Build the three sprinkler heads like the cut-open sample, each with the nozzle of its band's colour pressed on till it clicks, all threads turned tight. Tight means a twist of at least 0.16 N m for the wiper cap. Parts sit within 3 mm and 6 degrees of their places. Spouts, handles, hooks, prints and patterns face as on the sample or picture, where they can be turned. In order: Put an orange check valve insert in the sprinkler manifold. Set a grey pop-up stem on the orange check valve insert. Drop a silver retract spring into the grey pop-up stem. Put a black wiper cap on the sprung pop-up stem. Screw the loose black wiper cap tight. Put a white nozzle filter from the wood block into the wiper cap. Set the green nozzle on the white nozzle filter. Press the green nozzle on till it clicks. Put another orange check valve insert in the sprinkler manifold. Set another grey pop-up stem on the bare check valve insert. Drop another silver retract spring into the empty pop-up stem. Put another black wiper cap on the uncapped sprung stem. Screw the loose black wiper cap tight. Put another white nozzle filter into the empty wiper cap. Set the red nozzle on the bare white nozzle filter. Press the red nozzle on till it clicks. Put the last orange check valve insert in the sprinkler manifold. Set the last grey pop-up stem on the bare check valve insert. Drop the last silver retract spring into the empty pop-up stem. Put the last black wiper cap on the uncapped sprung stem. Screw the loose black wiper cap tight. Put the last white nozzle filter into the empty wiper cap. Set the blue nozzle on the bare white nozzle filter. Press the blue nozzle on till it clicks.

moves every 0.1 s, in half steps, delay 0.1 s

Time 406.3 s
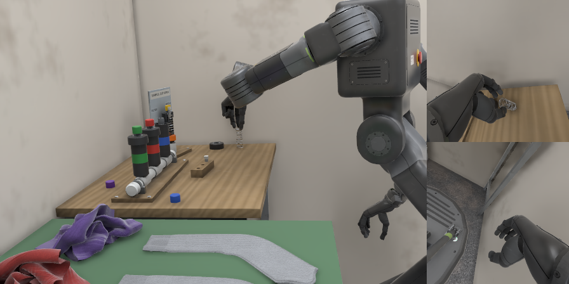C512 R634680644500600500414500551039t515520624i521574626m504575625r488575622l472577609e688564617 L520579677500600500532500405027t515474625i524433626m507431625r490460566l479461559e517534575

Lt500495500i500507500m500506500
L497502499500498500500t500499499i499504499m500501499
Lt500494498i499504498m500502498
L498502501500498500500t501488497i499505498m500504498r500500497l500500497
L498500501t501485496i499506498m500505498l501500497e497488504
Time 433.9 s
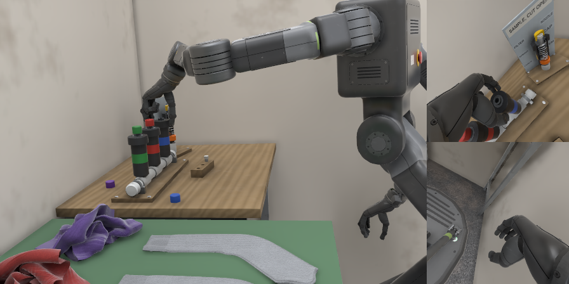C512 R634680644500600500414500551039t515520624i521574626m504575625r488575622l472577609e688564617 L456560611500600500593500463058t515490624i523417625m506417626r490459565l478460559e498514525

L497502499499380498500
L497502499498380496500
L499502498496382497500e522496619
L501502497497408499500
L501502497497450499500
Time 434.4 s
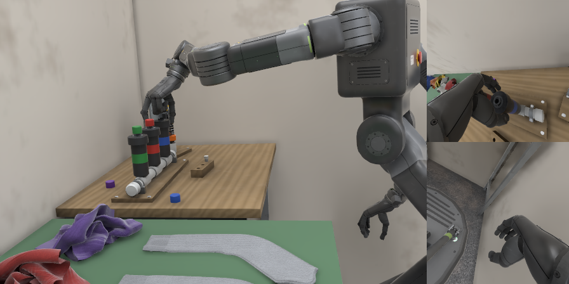C512 R634680644500600500414500551039t515520624i521574626m504575625r488575622l472577609e688564617 L456560611500600501582499558058t515490624i523417625m506417626r490460566l479461560e500516550

hold
hold
hold
L496500502500504500500t500497500i500503500m500504500
L496500502500508500500t500495500i500505500m500505500
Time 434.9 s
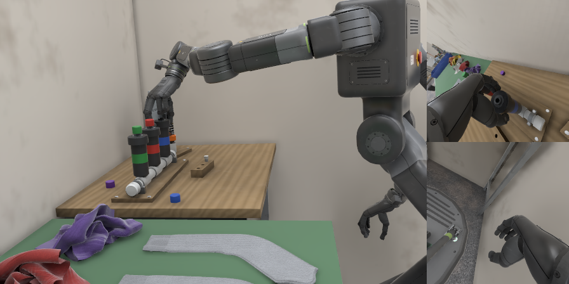C512 R634680644500600500414500551039t515520624i521574626m504575625r488575622l472577609e688564617 L456560610500600500567500574058t515490624i523417625m506417626r490460566l479461560e501515556

L496500500500510500500i500505500m500505500
L497502499500518500500t500496500i500505500m500506500
L497502499502554499500t500501500i500505500m500501500
L496502500502592499500t500497500i500501500m500502499
L497502499499616498500t500488498i500504499m500506498r500500498l500500498e480492386
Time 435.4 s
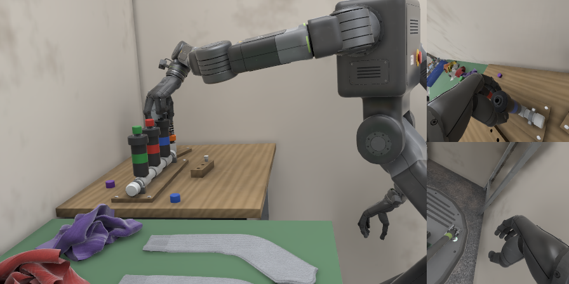C512 R634680644500600500414500551039t515520624i521574626m504575625r488575622l472577609e688564617 L456560611500600500579500562049t516487625i524423625m506422626r490460566l479461560e500516551

L498502501500622500500t501479497i499507499m500509498r500500497
L498502501500624500500t500477496i499509499m500511498l501500497
L496502502502622499500t500477496i499511499m500512497r500500497
L496502500502614499500m500513497r500500497l501499498e504492426
L496502500502606499500l500500498e502480444
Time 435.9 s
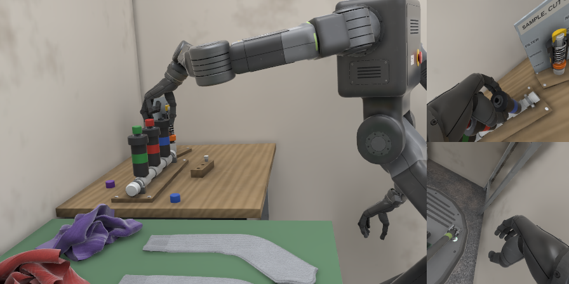C512 R634680644500600500414500551039t515520624i521574626m504575625r488575622l472577609e688564617 L456560611500600499594500466046t516485624i524424625m506423625r490460563l479461557e498515526

L496500500502600499500i499510498m500512497r500500497l500500498
L496502500502594499500
L496502500502592499500r500500497l500499498
L496500500503594501500
L496500502500594500500
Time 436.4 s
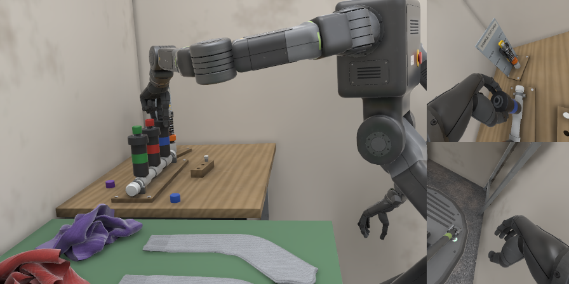C512 R634680644500600500414500551039t515520624i521574626m504575625r488575622l472577609e688564617 L457560611500600500538499408046t516485625i524424625m506423625r491460559l479460554e498514519

L496502502500594500500r499499498l500499498
L496502502500596500500
L496502500500596500500
L496500502500570500500t499477495m500511497r500498499
L496500502499534498500
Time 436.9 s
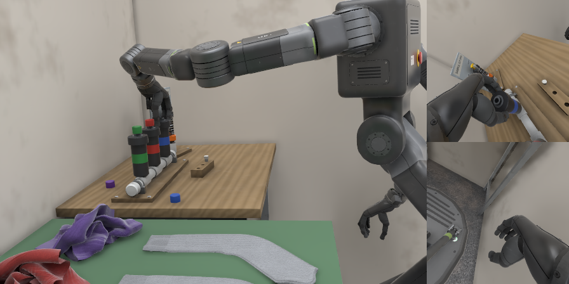C512 R634680644500600500414500551039t515520624i521574626m504575625r488575622l472577609e688564617 L457560611500600500461500408046t517485625i524424625m506424625r490459556l478459551e498515537

hold
hold
L496500502500500500500
Lt497477495
hold
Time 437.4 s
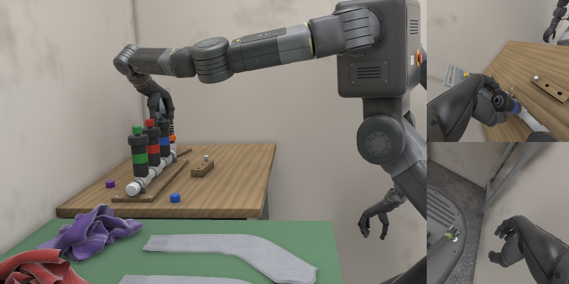C512 R634680644500600500414500551039t515520624i521574626m504575625r488575622l472577609e688564617 L457560611500600500448500415046t517485624i524424625m506424625r490457556l478459551e498514543

Lt498486498i499506499m500506498
L496500502500498500500t500498500i500501500m500501500
L496500502500496500500t501501500i500499500m500499500
L496500502499492498500t501501500i500498500m500498500
L496502502497486499500t500501500i500498500m500498500
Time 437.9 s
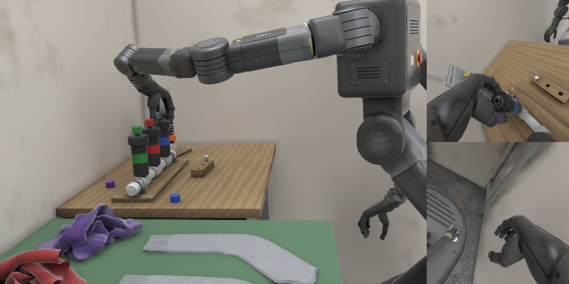C512 R634680644500600500414500551039t515520624i521574626m504575625r488575622l472577609e688564617 L457560611500600501449501414049t517488624i524424625m506423626r490457556l478459551e498514542

L496502500499476498500t500501500i500497500m500497500e497500461
L495502498500456500500t499503500i500495500m500495500r500501502l500501501
L495500498500428500500t499502500i500495500r500501504l500501503
L497502499500408500500r500503505l501503504
L497500499502402499500t499499500r500501506l501501505
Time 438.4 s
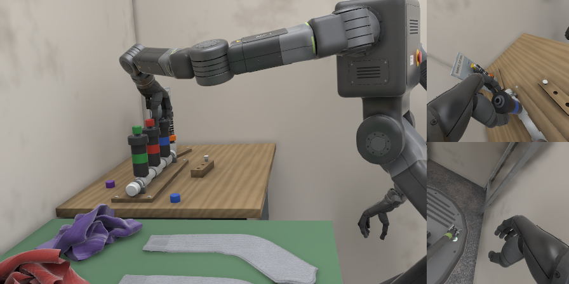C512 R634680644500600500414500551039t515520624i521574626m504575625r488575622l472577609e688564617 L456560611500600499476499403058t516491624i524418625m506418625r490458558l478460552e497515532

L498500501502404499500
L498500501502408499500r500500504l500500502
L498500501502410499500l500500502
L496502500502408499500r500500502
L495500498499400498500l500500502
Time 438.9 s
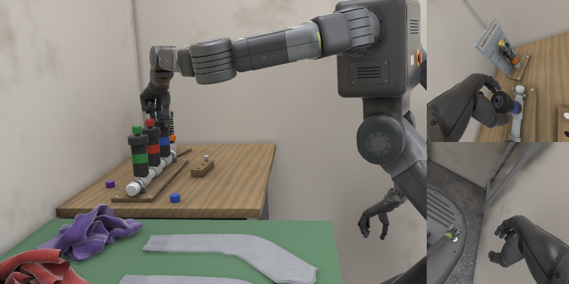C512 R634680644500600500414500551039t515520624i521574626m504575625r488575622l472577609e688564617 L457560611500600500552500414058t516490624i524417625m506417625r490460565l479461558e498513518

L496500500499392498500
L496500500500388500500
L496502500500384500500
L496502497500382500500e500502599
L497502499499380498500
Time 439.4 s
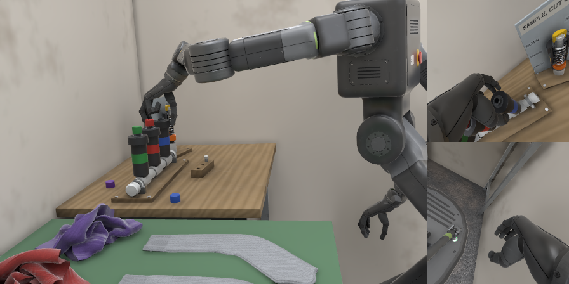C512 R634680644500600500414500551039t515520624i521574626m504575625r488575622l472577609e688564617 L456560611500600501599500486058t516490624i524417625m506417625r490460566l478461559e497514529

L497500499497380499500
L499502498498384496500
L501502497499416498500
L501504497499458498500
hold
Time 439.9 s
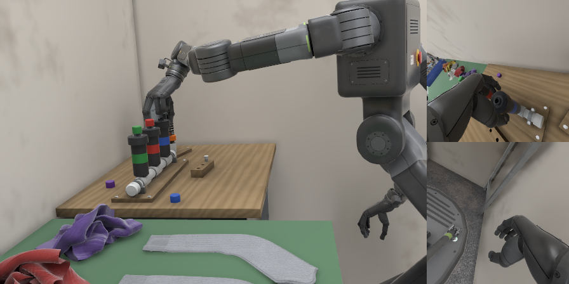C512 R634680644500600500414500551039t515520624i521574626m504575625r488575622l472577609e688564617 L456560611500600501571499570058t516490624i524417625m506417625r490460566l478461559e501515554

hold
hold
L498502501499504498500t499495500i499505500m500505500e497492499
L498502501499506498500
L497500499500510500500t500495500i500505500m500505500
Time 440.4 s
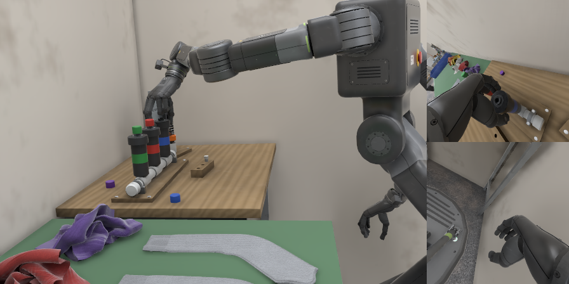C512 R634680644500600500414500551039t515520624i521574626m504575625r488575622l472577609e688564617 L456560611500600500568500573056t515489624i524418625m506418625r490460566l478461559e501515555

L496500500500518500500t500496500i500505500m500505500
L496502500500554500500t500498500i500501500m500502500
L496502500500592500500t500489499i499505500m500505499r500500498l501500498
L496502500500618500500t502480497i499508499m500508498r500500497e480492386
L497502499500622500500t502478496i499510499m500510497l501499497
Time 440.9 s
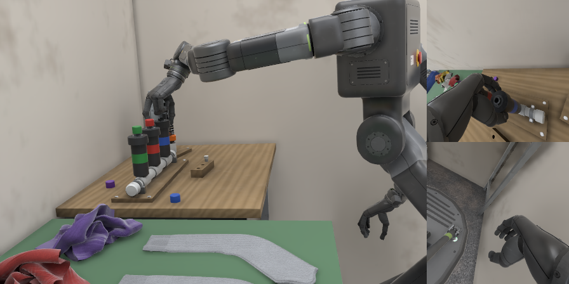C512 R634680644500600500414500551039t515520624i521574626m504575625r488575622l472577609e688564617 L456560611500600500589500546049t515486625i523422625m506422626r490460565l479461559e499514546

L498502501502622499500t502476495i499511498m500511497r500500497
L496502502502620499500r500500497l501500498
L496500502502614499500t500477496i499512498l500500498e505492423
L496500502502608499500r500500497l500500498e504484444
L496500502502602499500
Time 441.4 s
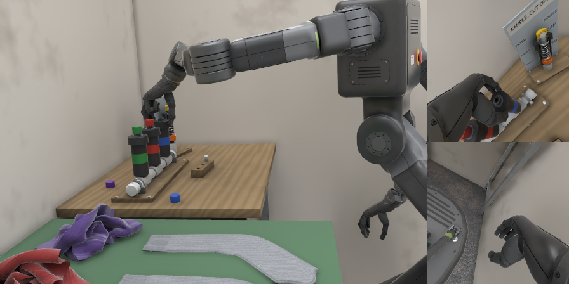C512 R634680644500600500414500551039t515520624i521574626m504575625r488575622l472577609e688564617 L456560611500600499587499450046t516485624i523423625m505423625r490460561l479461555e498513522

L496500502503596501500i499511498r500499497l500499498
L496500502503592501500
L496500502501592502500
L496500502500594500500r499499498l500499498
L496500502500596500500
